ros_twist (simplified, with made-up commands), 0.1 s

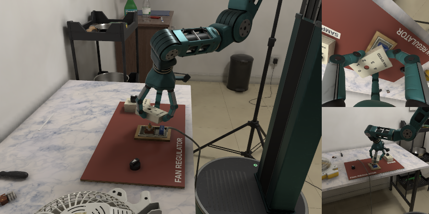R 427 228 781, 13 9 -99, -1 100 9, 59, tips 0 -37 152, 32 19 152, -34 20 152. Camera 349 942 1186, 8 -88 -47, -100 -9 1

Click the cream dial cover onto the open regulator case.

twist: {linear: {x: -0.022, y: 0.040, z: -0.019}, angular: {x: -0.37, y: 0.30, z: 1.35}}
gripper: {position: 0.045}
thumb: {thumb_x: 0.000, thumb_y: 0.000, thumb_z: 0.000}
index: {index_x: 0.000, index_y: 0.000, index_z: 0.000}
middle: {middle_x: 0.000, middle_y: 0.000, middle_z: 0.000}
